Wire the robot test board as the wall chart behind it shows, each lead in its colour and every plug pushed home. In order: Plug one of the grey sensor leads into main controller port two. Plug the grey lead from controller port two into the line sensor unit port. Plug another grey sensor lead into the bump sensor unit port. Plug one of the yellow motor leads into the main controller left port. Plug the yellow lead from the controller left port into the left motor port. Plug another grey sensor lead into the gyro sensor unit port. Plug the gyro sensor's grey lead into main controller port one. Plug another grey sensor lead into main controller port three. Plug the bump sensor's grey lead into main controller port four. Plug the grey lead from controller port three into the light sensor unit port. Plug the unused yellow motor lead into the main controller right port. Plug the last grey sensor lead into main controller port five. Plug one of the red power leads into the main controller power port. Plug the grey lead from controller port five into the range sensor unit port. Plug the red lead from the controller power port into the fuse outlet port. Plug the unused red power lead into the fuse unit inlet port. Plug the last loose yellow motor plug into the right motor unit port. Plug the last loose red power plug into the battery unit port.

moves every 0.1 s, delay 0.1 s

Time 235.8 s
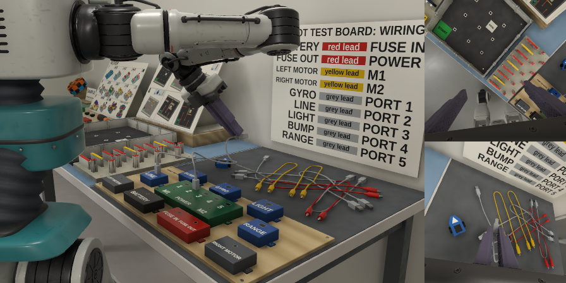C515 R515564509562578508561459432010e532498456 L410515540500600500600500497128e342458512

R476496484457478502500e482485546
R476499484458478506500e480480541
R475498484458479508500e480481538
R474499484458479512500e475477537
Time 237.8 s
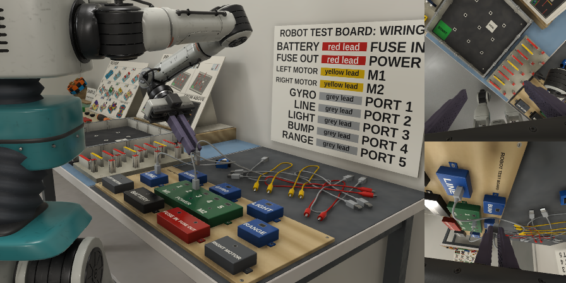C515 R488572491548564440578500563010e510494497 L410515540500600500600500497128e341458512

R504502494
R503510497
R500515500500500500500
R497513503
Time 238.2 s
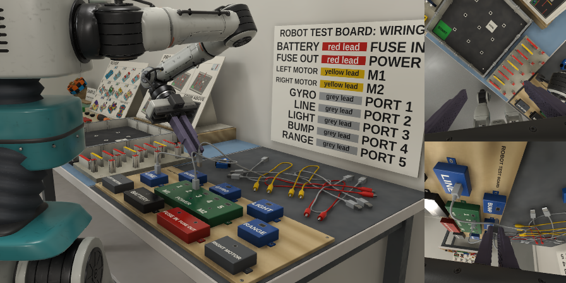C515 R489574490548565441578500563010e513494494 L410515540500600500600500497128e341458512

R496508506
R495504507
R495501506
R497500504
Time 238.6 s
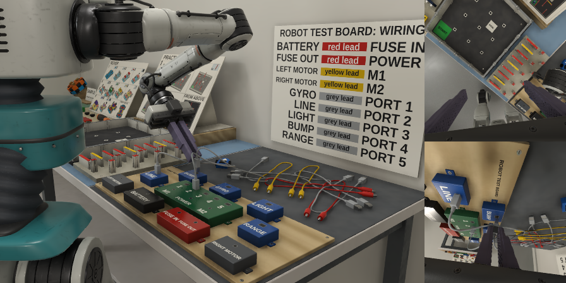C515 R487577492548565441578500563010e511496496 L410514540500600500600500497128e341458512

hold
hold
hold
R500502500
R500505500
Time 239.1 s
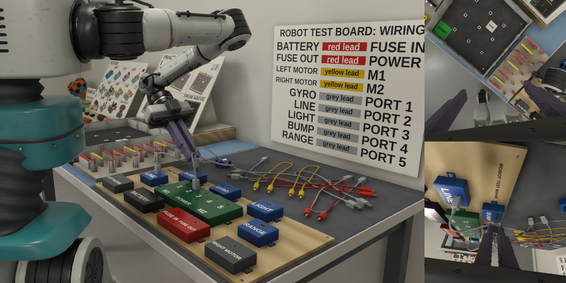C515 R487577493548565441578500563010e510496497 L410514540500600500600500497128e341458512

R500506500
R500505500
hold
hold
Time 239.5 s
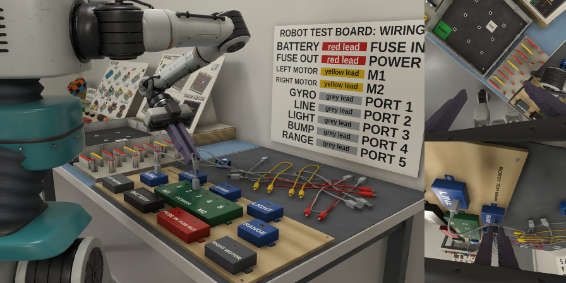C515 R487579493548565441578500563010e509498498 L410514540500600500600500497128e341458512

R500506500
R500511500
R500515500
R501514499
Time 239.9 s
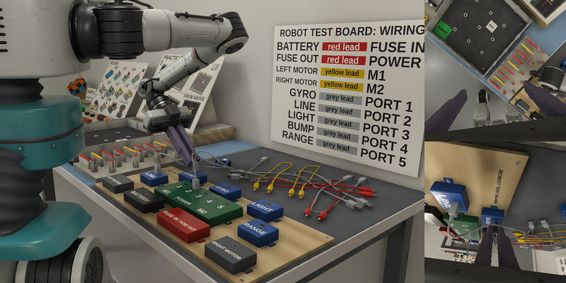C515 R487581493549564440578500563010e509498498 L410514540500600500600500497128e341458512

R501513499
hold
hold
hold
R501512499
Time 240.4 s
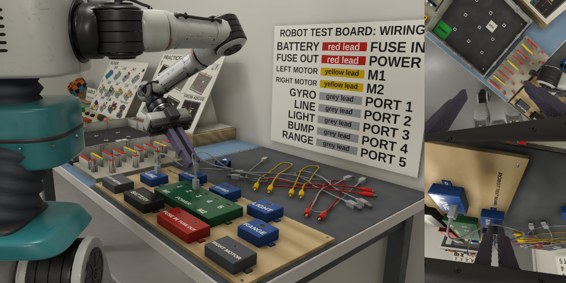C515 R487581493549563440578499563010e508500499 L410515540500600500600500497128e341458512

R501513499
hold
hold
hold
R501506499
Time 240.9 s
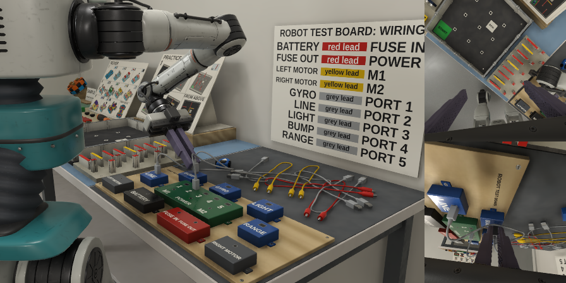C515 R487582493549563440578499563010e507500500 L410514540500600500600500497128e341458512

R501502499503501503510
R501501499502500502506
R500501500501500501500
hold
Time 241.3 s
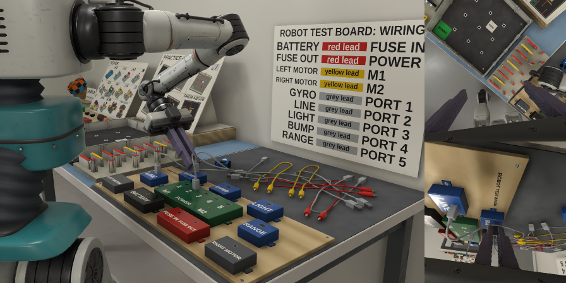C515 R487582493548564441578500563010e509499498 L410514540500600500600500497128e342458512

hold
hold
R501500499
R502500498498500499500
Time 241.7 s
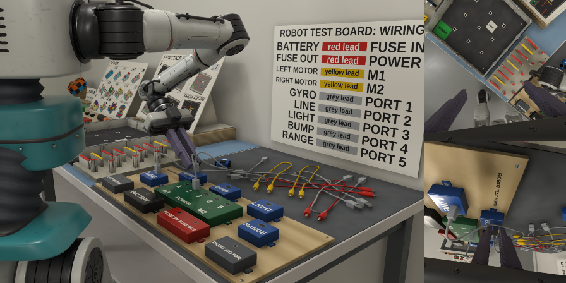C515 R487582493548565441578500562016e509499498 L410514540500600500600500497128e342458512

R502499498496500497500
hold
R500500499
hold
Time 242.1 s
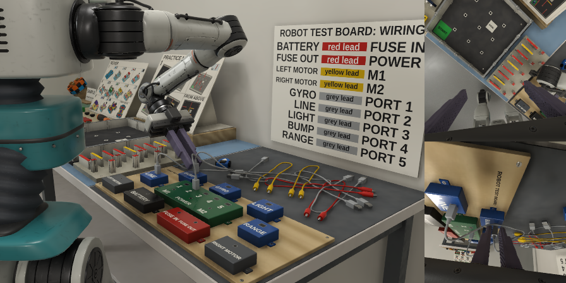C515 R487582492549561438578500562016e508500499 L410514540500600500600500497128e342458512

R500500500500500500483
hold
hold
hold
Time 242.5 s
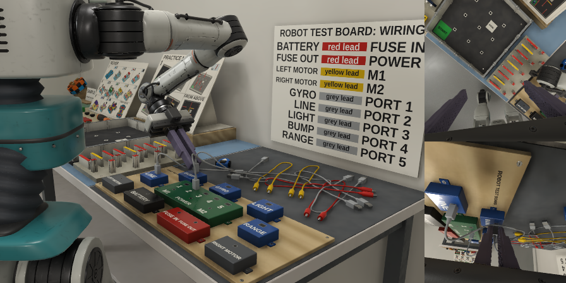C515 R487582492549561438578500562011e508500499 L410514540500600500600500497128e341458512

hold
hold
R500500500502500501500e501495500
R501500499504500502500
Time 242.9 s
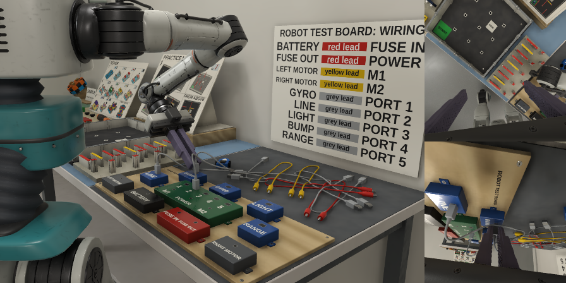C515 R487582492549562439578500563010e508500499 L410514540500600500600500497128e341458512

R501502499504500503500
R500506499
R500510499
R500514499
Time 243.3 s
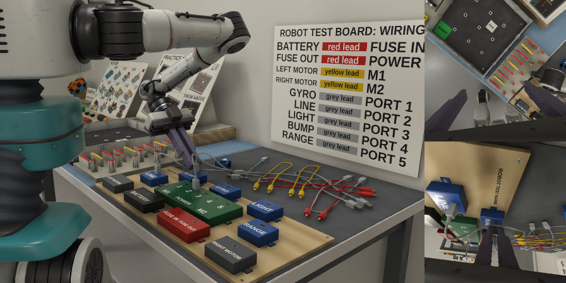C515 R488582492548565441578499563010e509498498 L410514540500600500600500497128e342458512

R501513499
hold
hold
R501508499
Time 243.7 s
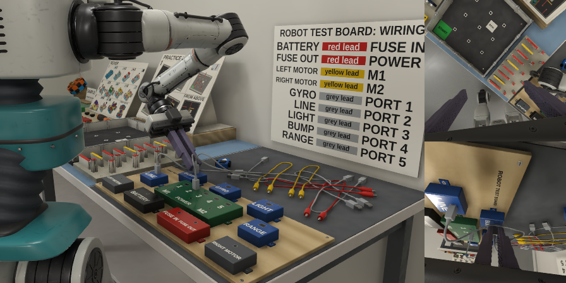C515 R488583492549564440578499563010e508499499 L410514540500600500600500497128e342458512

R500503499
R500501500
R500499500
hold
